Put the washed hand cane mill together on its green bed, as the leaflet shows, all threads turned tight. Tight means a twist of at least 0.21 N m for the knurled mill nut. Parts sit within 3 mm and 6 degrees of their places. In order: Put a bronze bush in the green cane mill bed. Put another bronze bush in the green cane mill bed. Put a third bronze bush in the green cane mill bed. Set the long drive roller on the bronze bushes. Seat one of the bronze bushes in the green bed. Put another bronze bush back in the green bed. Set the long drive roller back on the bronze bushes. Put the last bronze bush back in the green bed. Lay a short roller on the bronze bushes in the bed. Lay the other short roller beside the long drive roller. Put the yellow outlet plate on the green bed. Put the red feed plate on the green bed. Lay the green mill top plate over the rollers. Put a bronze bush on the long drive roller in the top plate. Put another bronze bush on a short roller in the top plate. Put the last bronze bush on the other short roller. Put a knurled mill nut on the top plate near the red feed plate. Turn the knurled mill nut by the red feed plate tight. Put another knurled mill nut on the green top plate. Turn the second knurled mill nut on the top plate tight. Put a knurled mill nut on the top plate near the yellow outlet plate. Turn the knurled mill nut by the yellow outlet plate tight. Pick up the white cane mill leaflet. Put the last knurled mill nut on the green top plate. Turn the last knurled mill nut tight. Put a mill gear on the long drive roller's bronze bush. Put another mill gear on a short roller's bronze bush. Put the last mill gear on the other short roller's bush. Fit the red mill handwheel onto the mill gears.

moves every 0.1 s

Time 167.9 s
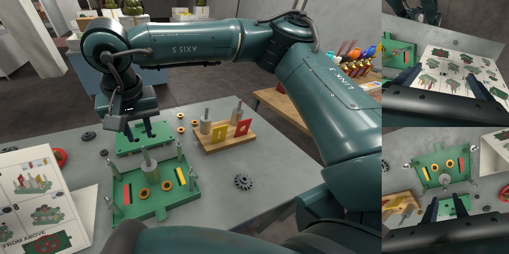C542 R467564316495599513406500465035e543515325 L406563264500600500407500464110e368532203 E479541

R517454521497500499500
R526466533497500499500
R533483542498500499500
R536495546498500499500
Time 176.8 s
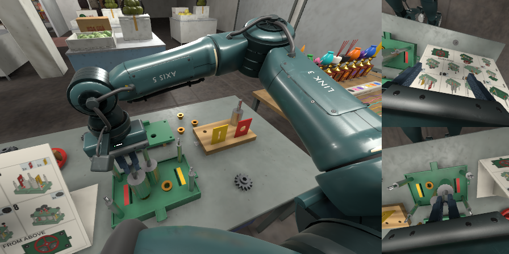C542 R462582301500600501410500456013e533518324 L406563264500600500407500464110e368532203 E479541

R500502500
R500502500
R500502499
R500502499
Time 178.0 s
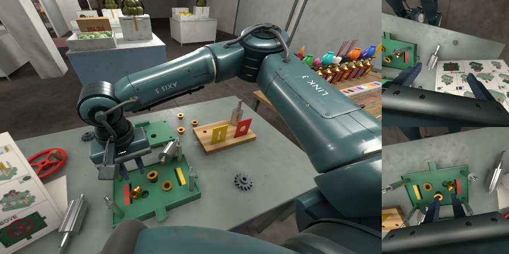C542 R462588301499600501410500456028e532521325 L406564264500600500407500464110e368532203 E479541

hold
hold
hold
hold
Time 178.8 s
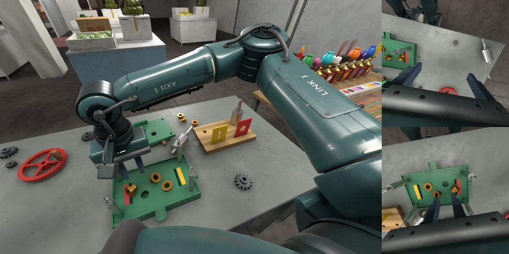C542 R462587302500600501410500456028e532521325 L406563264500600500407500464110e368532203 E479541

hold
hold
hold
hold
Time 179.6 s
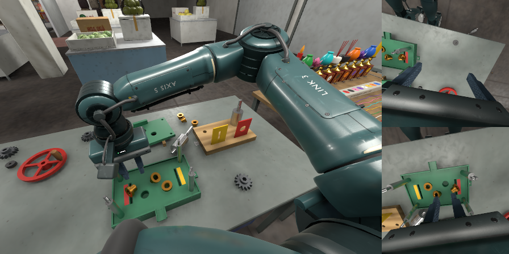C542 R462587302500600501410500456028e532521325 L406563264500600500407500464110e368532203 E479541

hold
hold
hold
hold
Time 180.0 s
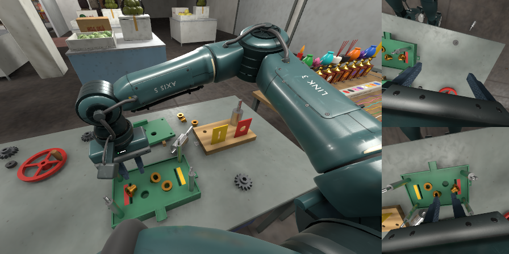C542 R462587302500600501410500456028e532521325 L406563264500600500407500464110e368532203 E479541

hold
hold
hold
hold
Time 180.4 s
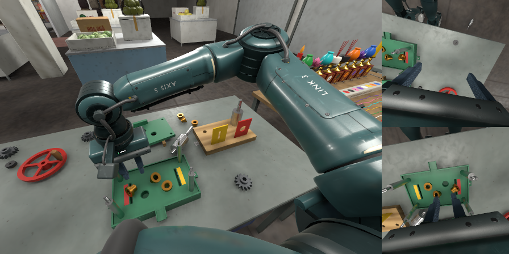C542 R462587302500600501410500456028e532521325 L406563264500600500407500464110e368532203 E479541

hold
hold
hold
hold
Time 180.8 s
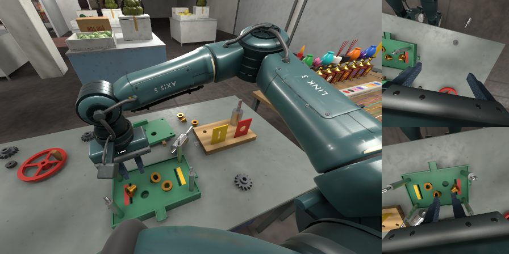C542 R462587302500600501410500456028e532521325 L406563264500600500407500464110e368532203 E479541

hold
hold
hold
hold
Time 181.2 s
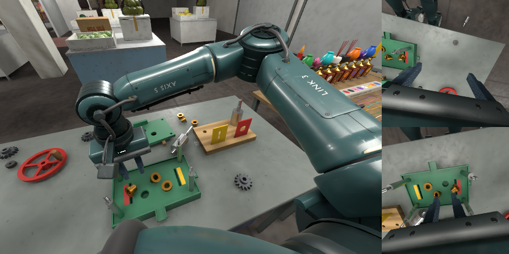C542 R462587302500600501410500456028e532521325 L406563264500600500407500464110e368532203 E479541

hold
hold
hold
hold
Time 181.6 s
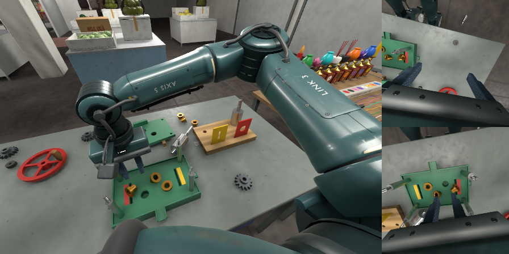C542 R462587302500600501410500456028e532521325 L406563264500600500407500464110e368532203 E479541

hold
hold
hold
hold
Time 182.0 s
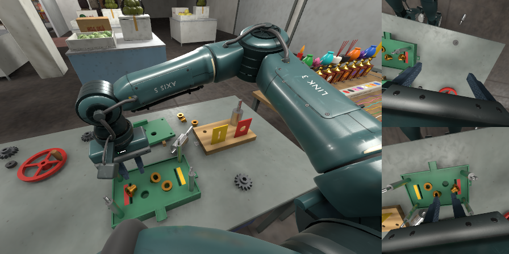C542 R462587302500600501410500456028e532521325 L406563264500600500407500464110e368532203 E479541

hold
hold
hold
hold
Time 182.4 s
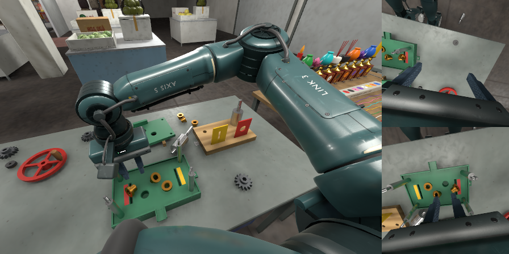C542 R462587302500600501410500456028e532521325 L406563264500600500407500464110e368532203 E479541

hold
hold
hold
hold
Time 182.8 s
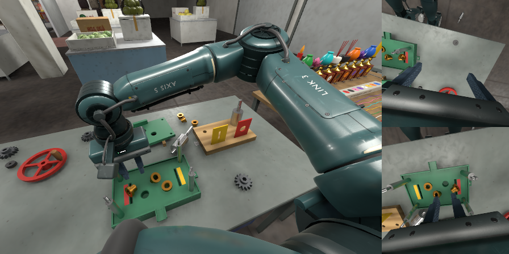C542 R462587302500600501410500456028e532521325 L406563264500600500407500464110e368532203 E479541

hold
hold
hold
hold
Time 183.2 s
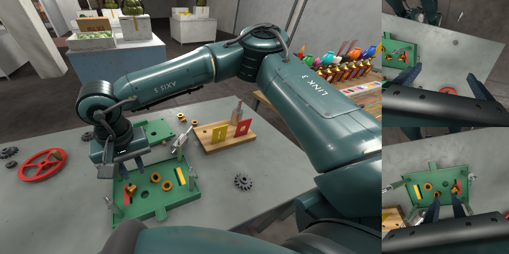C542 R462587302500600501410500456028e532521325 L406563264500600500407500464110e368532203 E479541

hold
hold
hold
hold
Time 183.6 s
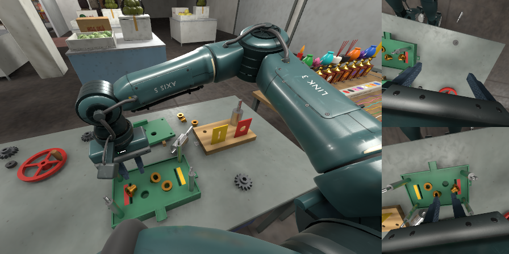C542 R462587302500600501410500456028e532521325 L406563264500600500407500464110e368532203 E479541

hold
hold
hold
hold
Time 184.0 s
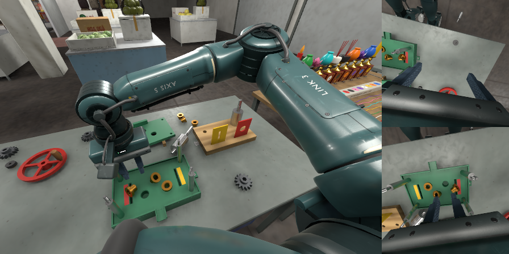C542 R462587302500600501410500456028e532521325 L406563264500600500407500464110e368532203 E479541

hold
hold
hold
hold
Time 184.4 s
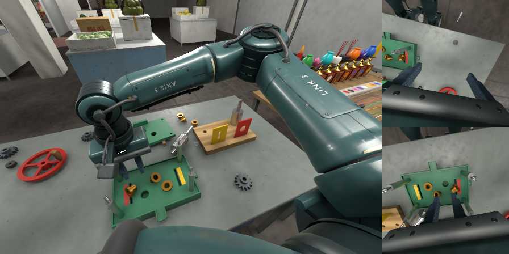C542 R462587302500600501410500456028e532521325 L406563264500600500407500464110e368532203 E479541

hold
hold
hold
hold
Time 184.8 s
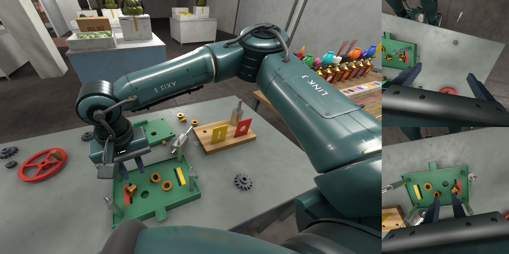C542 R462587302500600501410500456028e532521325 L406563264500600500407500464110e368532203 E479541

hold
hold
hold
hold
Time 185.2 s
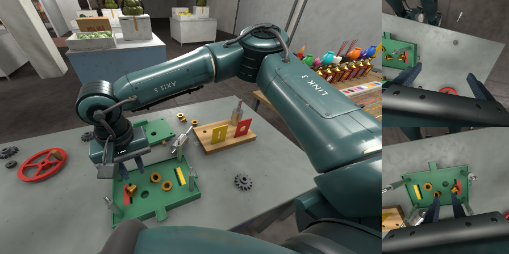C542 R462587302500600501410500456028e532521325 L406563264500600500407500464110e368532203 E479541

hold
hold
hold
hold
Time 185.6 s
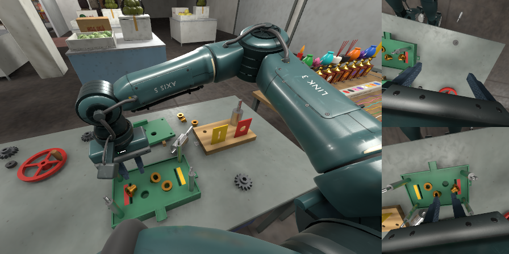C542 R462587302500600501410500456028e532521325 L406563264500600500407500464110e368532203 E479541

hold
hold
hold
hold
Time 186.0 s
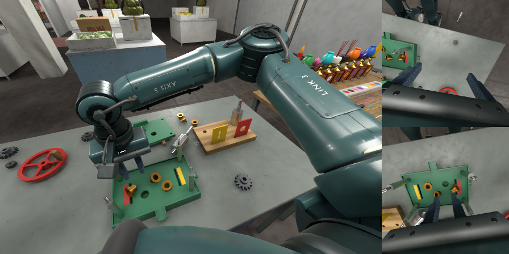C542 R462587302500600501410500456028e532521325 L406563264500600500407500464110e368532203 E479541

hold
hold
hold
hold
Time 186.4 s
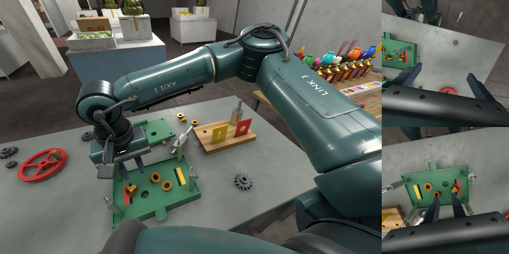C542 R462587302500600501410500456028e532521325 L406563264500600500407500464110e368532203 E479541

hold
hold
hold
hold
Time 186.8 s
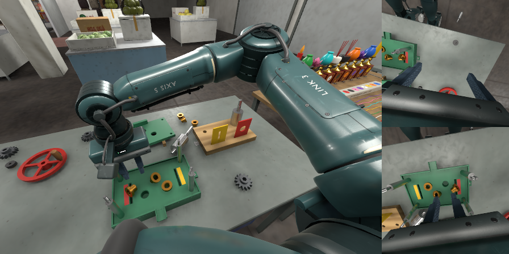C542 R462587302500600501410500456028e532521325 L406563264500600500407500464110e368532203 E479541

hold
hold
hold
hold
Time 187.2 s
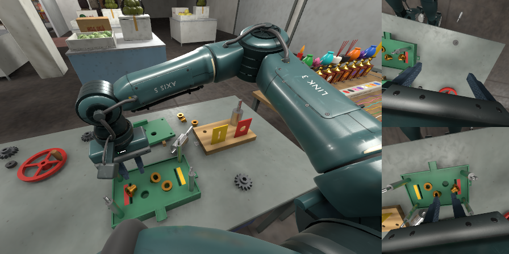C542 R462587302500600501410500456028e532521325 L406563264500600500407500464110e368532203 E479541

hold
hold
hold
hold
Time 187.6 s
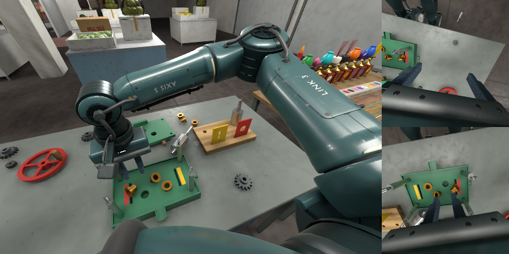C542 R462587302500600501410500456028e532521325 L406563264500600500407500464110e368532203 E479541

hold
hold
hold
hold
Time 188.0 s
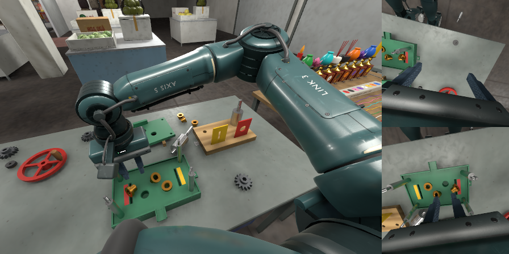C542 R462587302500600501410500456028e532521325 L406563264500600500407500464110e368532203 E479541

hold
hold
hold
E504500
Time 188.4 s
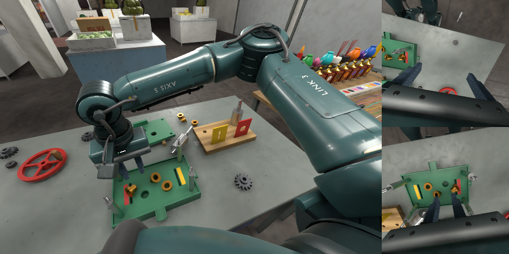C542 R462587302500600501410500456028e532521325 L406563264500600500407500464110e368532203 E479541

E520501
E547504
E579507
E610510
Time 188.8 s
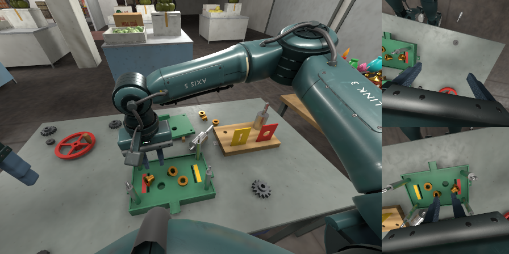C543 R479587308500600501403500476028e553520316 L416563283500600500401500485110e366532233 E492542

E634512
E651513
E658514
E656514
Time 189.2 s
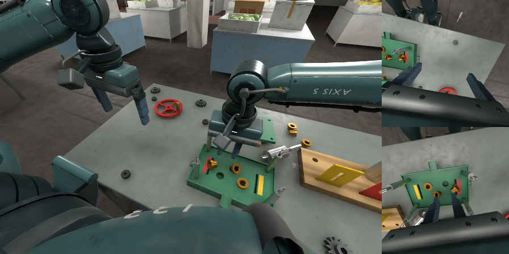C546 R532586305500600501408500539028e595519267 L467562323500600500412500548110e396530313 E529546

E644513
E624511
E596508
E562505
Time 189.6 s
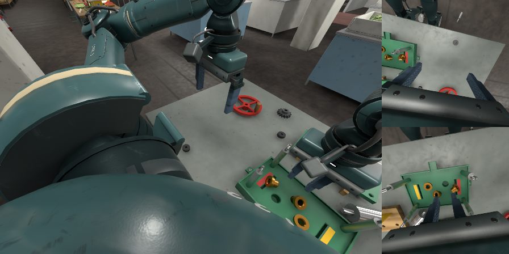C549 R566585280501600500440500580028e602518215 L519561328500600500448500585110e452529354 E559548

hold
hold
hold
hold
hold
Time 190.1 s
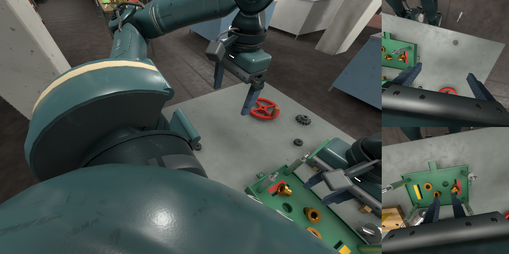C549 R570585275501600500446500584028e601518208 L526561326500600500454500589110e462529357 E563549

hold
R500498500 L499500501500499500500
R500490500 L491498506500496500500
R500479500500500500511 L481495513501492499500
R500463498 L467492523501486498500
